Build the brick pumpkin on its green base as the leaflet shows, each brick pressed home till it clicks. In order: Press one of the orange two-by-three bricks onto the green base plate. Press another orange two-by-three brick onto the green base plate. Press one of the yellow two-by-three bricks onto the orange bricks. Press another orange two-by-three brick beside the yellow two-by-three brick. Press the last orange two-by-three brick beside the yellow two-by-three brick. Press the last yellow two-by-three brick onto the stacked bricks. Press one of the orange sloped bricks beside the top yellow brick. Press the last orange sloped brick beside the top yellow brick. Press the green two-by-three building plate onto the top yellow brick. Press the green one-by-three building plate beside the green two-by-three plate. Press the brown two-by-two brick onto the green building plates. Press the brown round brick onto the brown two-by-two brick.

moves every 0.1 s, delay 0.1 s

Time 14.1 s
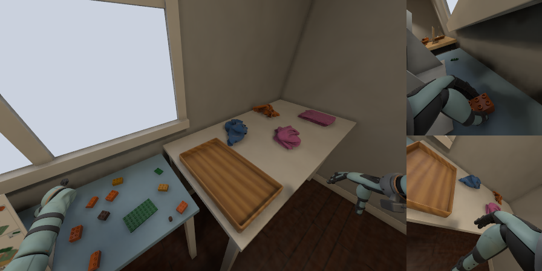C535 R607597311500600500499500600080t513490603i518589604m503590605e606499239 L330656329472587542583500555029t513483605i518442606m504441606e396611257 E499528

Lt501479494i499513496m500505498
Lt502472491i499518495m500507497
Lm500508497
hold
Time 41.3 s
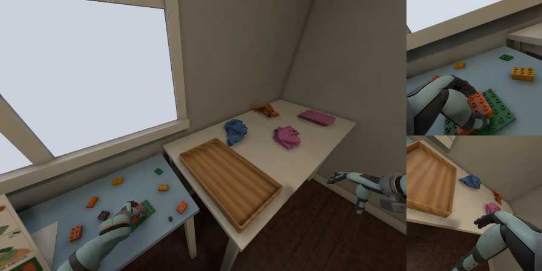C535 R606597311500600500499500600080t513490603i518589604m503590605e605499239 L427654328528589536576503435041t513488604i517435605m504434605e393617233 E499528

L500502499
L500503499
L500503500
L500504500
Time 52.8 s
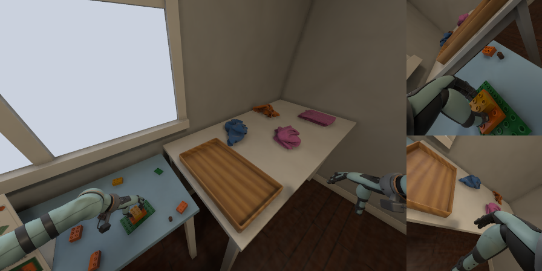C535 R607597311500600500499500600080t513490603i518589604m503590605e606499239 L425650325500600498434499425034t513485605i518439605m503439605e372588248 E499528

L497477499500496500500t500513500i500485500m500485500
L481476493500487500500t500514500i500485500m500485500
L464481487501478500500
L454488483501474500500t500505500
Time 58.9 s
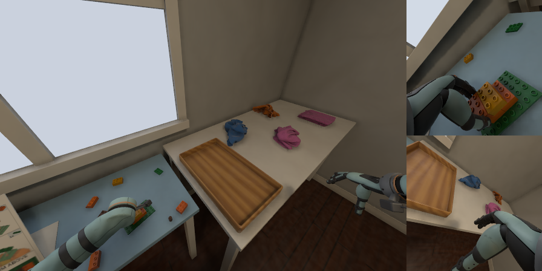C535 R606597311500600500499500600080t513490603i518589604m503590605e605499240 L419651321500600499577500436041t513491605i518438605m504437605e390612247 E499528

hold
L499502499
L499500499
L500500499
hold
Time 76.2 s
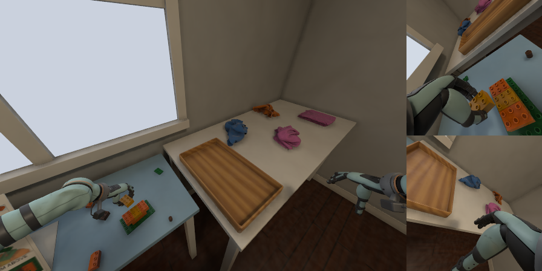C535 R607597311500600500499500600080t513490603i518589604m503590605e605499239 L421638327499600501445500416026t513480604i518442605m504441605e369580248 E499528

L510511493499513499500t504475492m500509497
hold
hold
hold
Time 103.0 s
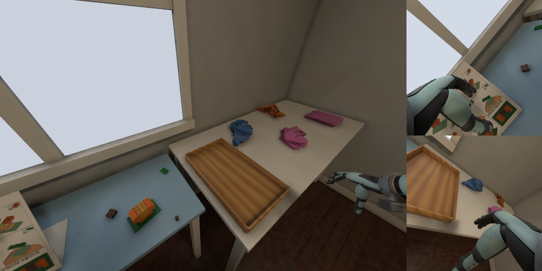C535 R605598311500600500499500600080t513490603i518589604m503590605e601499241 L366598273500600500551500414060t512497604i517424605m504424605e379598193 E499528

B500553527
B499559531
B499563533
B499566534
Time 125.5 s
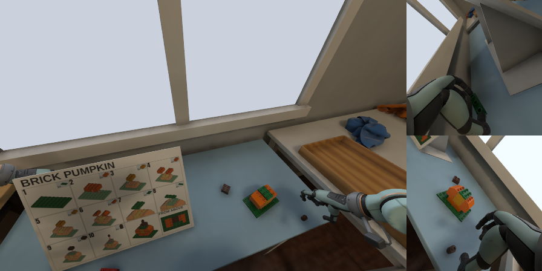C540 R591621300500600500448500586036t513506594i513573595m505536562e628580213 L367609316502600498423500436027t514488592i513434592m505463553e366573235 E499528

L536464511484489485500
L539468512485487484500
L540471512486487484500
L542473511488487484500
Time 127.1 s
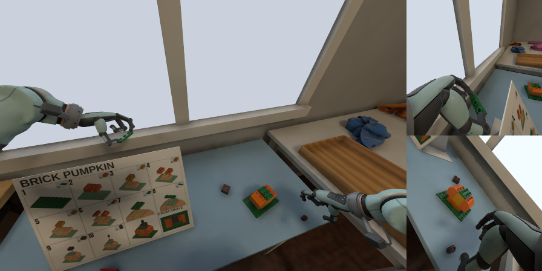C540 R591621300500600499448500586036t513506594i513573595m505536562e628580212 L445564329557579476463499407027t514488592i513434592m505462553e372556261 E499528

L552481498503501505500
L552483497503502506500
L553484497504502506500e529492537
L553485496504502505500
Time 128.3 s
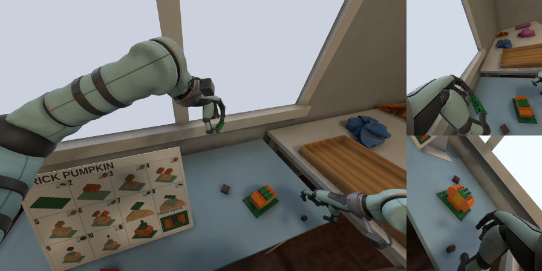C540 R591621300500600499448500586036t513506594i513573595m505536562e628580212 L514554325532593481451499413027t514488592i513434592m505462553e420539299 E499528

L549512492503507503500
L547518491503508503500
L544524492503508503500
L541530492503509502500
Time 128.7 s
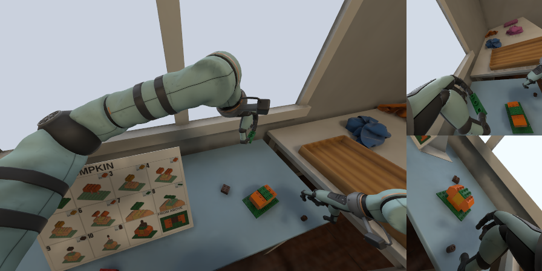C540 R591621300500600499448500586036t513506594i513573595m505536562e627580212 L535562322524595481441499419027t514488592i513434592m505462553e439542302 E499528

L536535492503511501500
L531539492502511500500
L527543492501511500500
L523546492501511500500
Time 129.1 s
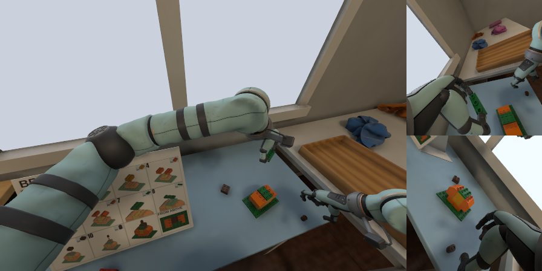C540 R591621300500600499448500586036t513506594i513573595m505536562e627580212 L550580318518596481429499430027t514488592i513434592m505462553e452553301 E499528

L521547493501511500500
L518548493501511499500
L514549493500510499500
L511548494500509500500
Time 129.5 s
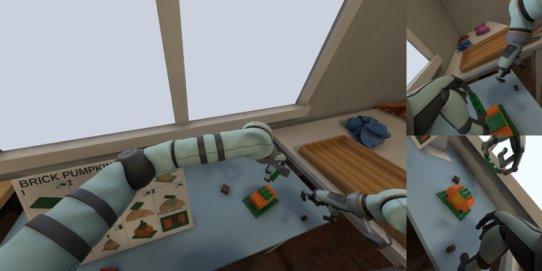C540 R591621300500600499448500586036t513506594i513573595m505536562e627580212 L558601315514597478418499442027t514488592i513434592m505462553e460567297 E499528

L509546495501508500500
L505536496501506499500
L502525498500503499500
L500512499
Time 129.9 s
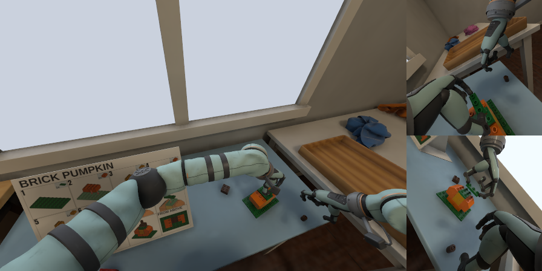C540 R591621300500600499448500586036t513506594i513573595m505536562e627580212 L561618314513597478413500450027t514488592i513434592m505462553e464576293 E499528

hold
hold
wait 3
L498498498
hold
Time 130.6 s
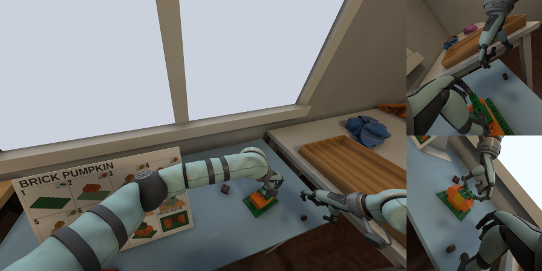C540 R591621300500600499448500586036t513506594i513573595m505536562e627580212 L561619314513597477413500450027t514488592i513434592m505462553e464577293 E499528

L498498499
hold
hold
L498501497499503500500t499487496
L498503496497506500500
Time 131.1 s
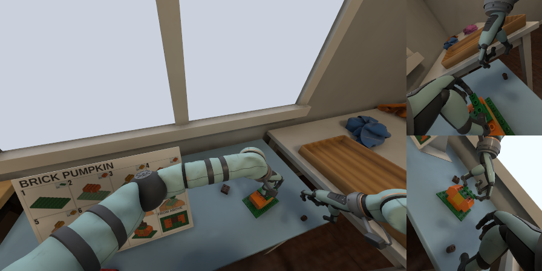C540 R591621300500600499448500586036t513506594i513573595m505536562e627580212 L561619314513597477413500451027t514488592i513434592m505462553e464577293 E499528

L498503497
L498503499
L499503499
L499503499
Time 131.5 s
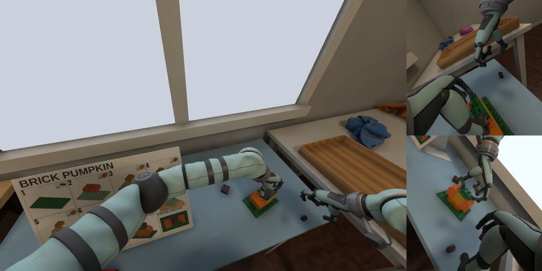C540 R591621300500600499448500586036t513506594i513573595m505536562e627580212 L560621313511596474411498455027t514487592i513434592m505462553e464578292 E499528

L499503498
L499504498
L499505498
L499504498
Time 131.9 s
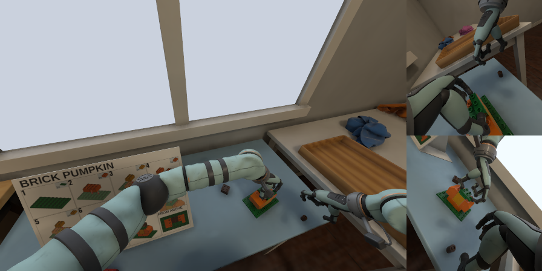C540 R591621300500600500448500586036t513506594i513573595m505536562e627580212 L561623313512596474411499455027t514487591i513434592m505462553e464579292 E499528

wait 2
L499502499
L499500499
hold
L499500499
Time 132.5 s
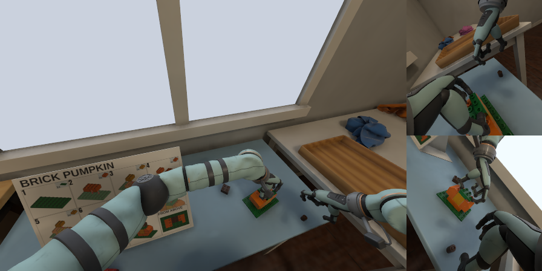C540 R591621300500600499448500586036t513506594i513573595m505536562e627580212 L560623313512596474411499455027t514487591i513433592m505462553e464579292 E499528

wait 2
Rt499504497i500496496 L499499499t500493498i501508498
Rt500504500i501495500 L499498499t501500500i500501500
Rt500501499i500499498 Lt500501500i500499500
Rt500502499i500499500 Lt500502500i500498500
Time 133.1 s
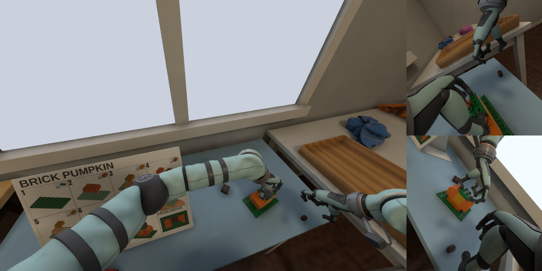C540 R591621300500600499448500586031t513509593i513570594m505536562e627580212 L560623313511596474411498455028t514488591i513433592m505462553e464579292 E499528

Rt501508498i501493498m500500498 Lt499503501i499497500
Rt500502499i500499500m500500501 L499496499t500504502i500496501
Rt500506499i501494499m500500499 L499487499t499505504i500495504m500501503
Rt499496499i499503499m500500501 L499477497501501500500t499504503m500500505
L497466491504502501500m500500505
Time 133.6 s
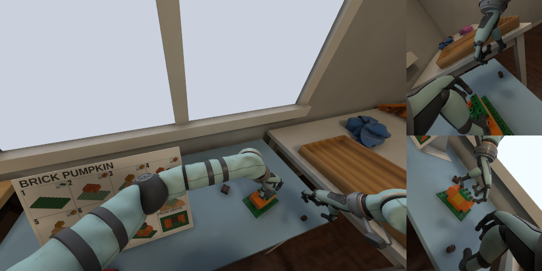C540 R591621300500600499448500586024t513514592i513565593m505536562e627580212 L560619313511596474411498455035t514493594i513428594m505463554e464577293 E499528

Rt500496499 L494459483506503501500m500500505
Ri500502499 L491465472506504502500m500500504
R499497499 L488474462505504502500m500501504
R498488499501499500500e501498503 L485482456505504502500
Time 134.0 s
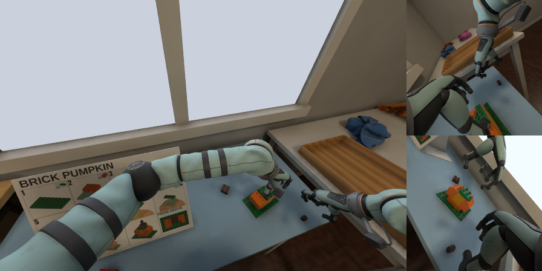C540 R591621300500600499448500586030t513510591i513569592m505536562e627580212 L558605304508598483409500459037t513494595i513427596m505463560e458569297 E499528

R494479501501498500500e504492507 L484488453506504503500
R477480508500495500500e506489523 L484490453506503503500
R460486515500492500500e505492539 L484490454505503503500
R452492519500491500500e501498547 L485490454505504503500
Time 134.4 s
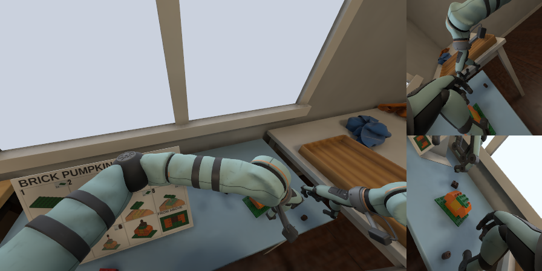C540 R584614303500600500443500583030t513510591i513569591m505536562e629576221 L551599285504600492407501463036t513494595i513427596m505464562e456564299 E499528

R451496520500491500500e495506550 L486492456505504503500
R450497519500491500500e490512551 L488493464505503503500
R449498519501491501500e484517551 L491495475504503502500
R449498520501491501500e478520550 L495496487
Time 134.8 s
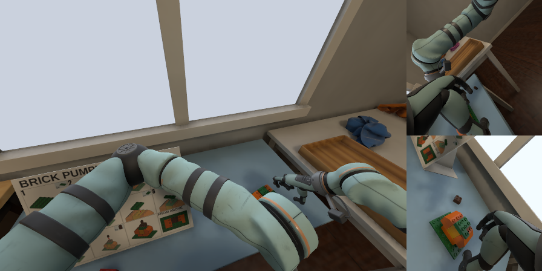C540 R563613311501600500433501574030t513510591i513569591m505536562e626580243 L546597269501600500405500468036t513494595i513427596m505464562e459558299 E499528

R449498520501491501500e473520549
R449498519501490501500e469518547
R449499519500490500500e466517544
R450505519500491500500
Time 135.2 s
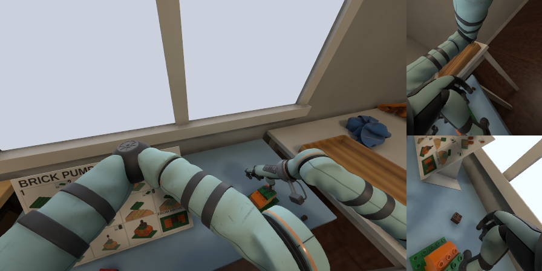C540 R542613320500600500423500564030t513510591i513569591m505536562e613587264 L545596267500600500405500469036t513494595i513427596m505464562e460557299 E499528

R454513517501491500500
R465526513501491501500
R477536508501491501500
R488535503501492500500
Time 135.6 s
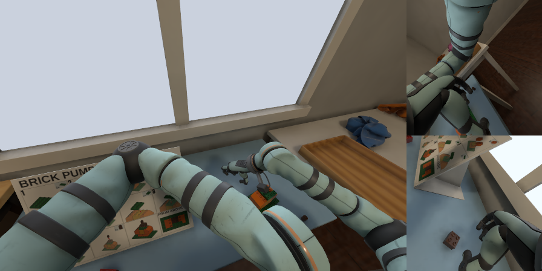C540 R525622327500600500415500553030t513510591i513569591m505536562e600595272 L545596267500600500405500469036t513494595i513427596m505464562e460558299 E499528

R496526500501494500500
R499513499
hold
hold
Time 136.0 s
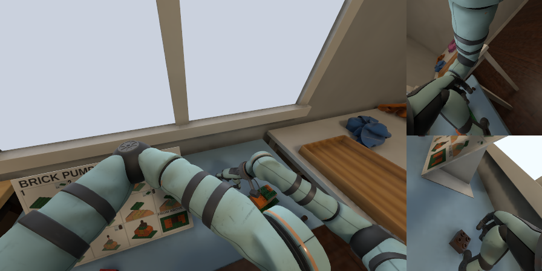C540 R523631328500600500412500547030t513510591i513569591m505536562e598599270 L545596267500600500405500469036t513494595i513427596m505464562e460558299 E499528

hold
R499499499
hold
R498499499 L500499498
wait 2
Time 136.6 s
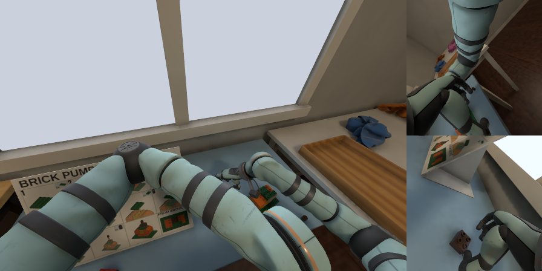C540 R523632328500600501412500547030t513510591i513569591m505536562e598599270 L545596266500600500405500469036t513494595i513427596m505464562e460558299 E499528

hold
R498504498t501505500i501495500
R497510497
R497513498e493510496
R498514498499500499500t500503500i500495500
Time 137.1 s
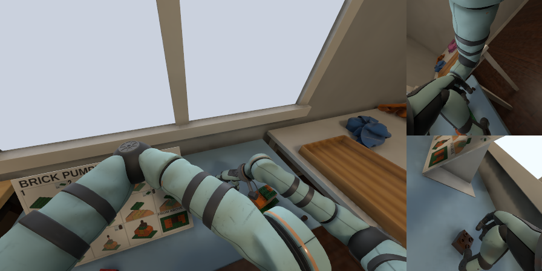C540 R522635327500600501412500547024t514514591i514565591m505536562e596602269 L545596266500600500405500469036t513494595i513427596m505464562e460558299 E499528

R499512499t500502500i500495500
R499507499500500500500t500502500i500495500
R499503499t500502500i500495501
Rt500502500i500495501
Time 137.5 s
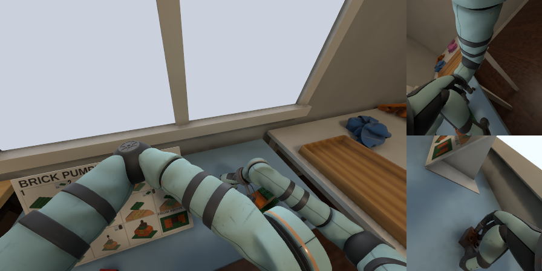C540 R522640327500600500412500547019t514516591i514560591m505536562e595603268 L545596266500600500405500469036t513494595i513427596m505464562e460558298 E499528

Rt500499500i500499500
Rt500504498i501495497m500500499
R500498499t501510497i502490495m500500498
R500494499t501514496i502487494m500500497
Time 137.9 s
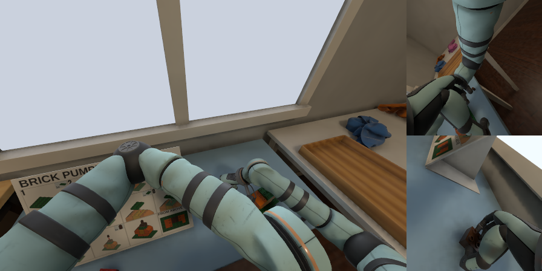C540 R522640327500600500412500547016t514518590i514558591m505536561e595603268 L545596266500600500405500469036t513494595i513427596m505464562e460558299 E499528

R499485499500497500500
R499474499500492500500t502515495i503485493m500500497
R501460498500484500500
R505451497500477500500m500500497
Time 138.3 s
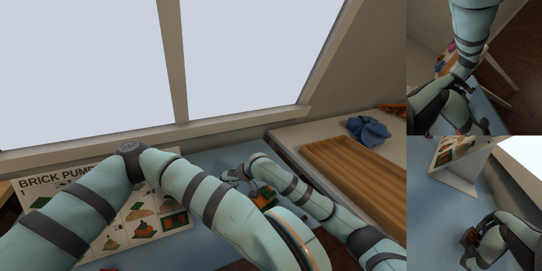C540 R522629327500600500406500535016t514518591i515558591m505536557e598597273 L545596266500600500405500469036t513494595i513427596m505464562e460558299 E499528

R518454494500474500500e512471514
R532463490500473500500e517475504
R542477487500473500500t500515494m500500498e521480495
R548490485499473500500e521484489
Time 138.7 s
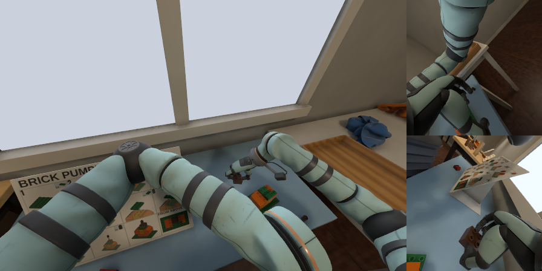C540 R535614323500600501400500496016t515519591i515558591m505536555e606585274 L545596266500600500405500469036t513494595i513427596m505464562e460557298 E499528

R550498484499473499500e519486488
R547501486499474499500m500501498e515488490
R532508490499477499500
R515513495499483499500
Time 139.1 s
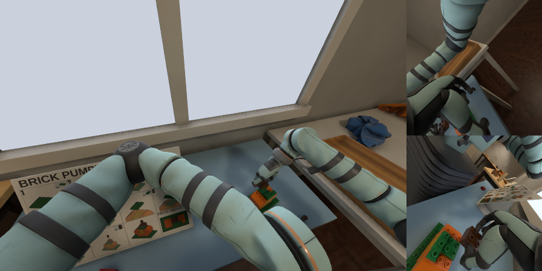C540 R554615318500600500409500459016t514519591i515558592m505537553e612581270 L545596266500600500405500469036t513494595i513427596m505464562e460558299 E499528

R505509497499490499500
hold
hold
hold
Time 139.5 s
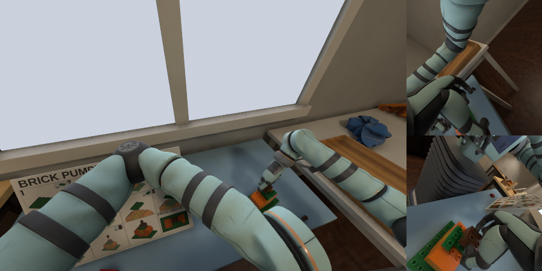C540 R555618317500600500413500451016t514519591i515558592m505537553e611581270 L545596266500600500405500469036t513494595i513427596m505464562e460558298 E499528

hold
R499503500501501501500
R499506501502501501500
R499504500
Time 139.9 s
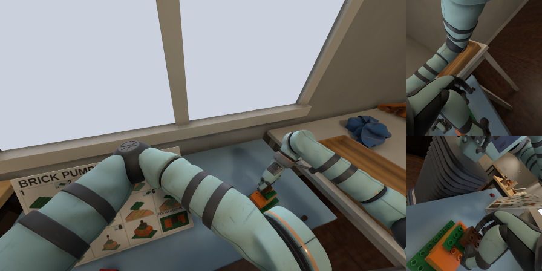C540 R555619318499600501413500451016t514519591i515558592m505537553e611583270 L545596266500600500405500469036t513494595i513427596m505464562e460558298 E499528

R499501499501500500500
R500500498
R500501497
R500502498
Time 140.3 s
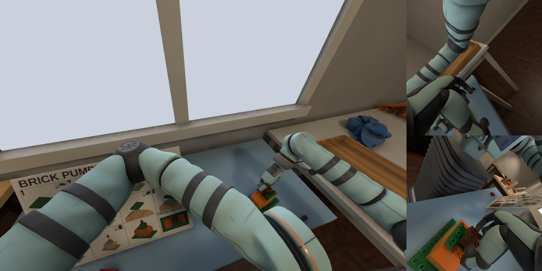C540 R556621317499600502413500451016t514519591i515558592m505537553e611584269 L545596266500600500405500469036t513494595i513427596m505464562e460558298 E499528

R499502499
R499503499
R499506499
R499507499
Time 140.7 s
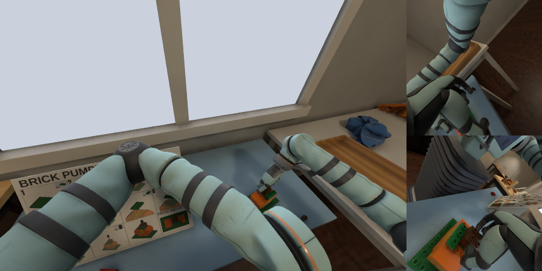C540 R556622318499600502413500452016t514519591i515558591m505537553e611585269 L545596266500600500405500469036t513494595i513427596m505464562e460558299 E499528

R499506499
R499506499
R499505499
R499502499
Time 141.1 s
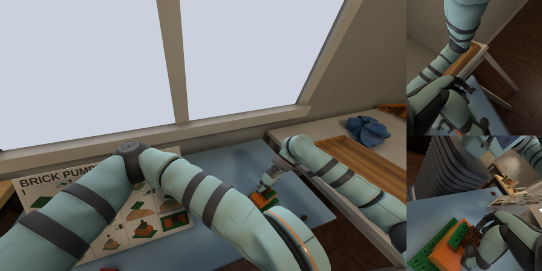C540 R556623318499600502413500452016t514519590i515558591m505537552e611585269 L545596267500600500405500469036t513494595i513427596m505464562e460558299 E499528

R499498499
hold
hold
hold
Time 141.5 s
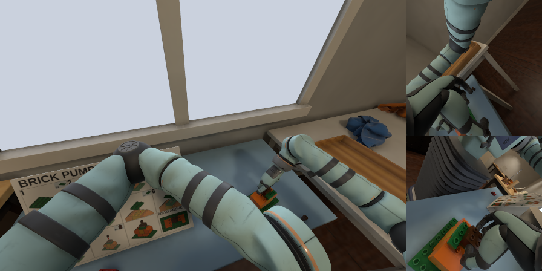C540 R556623317499600502413500451016t514519591i515558591m505537552e611585269 L545596266500600500405500469036t513494595i513427596m505464562e460558299 E499528

Rt501507498i501492497
Rt500500499i500499500
Rt500499500i500501500
Rt500498500i500502500
Rt500497500i500502500
Rt500497500i500503500
Rt499495500i499505500m500499504
Rt500498500m500500505
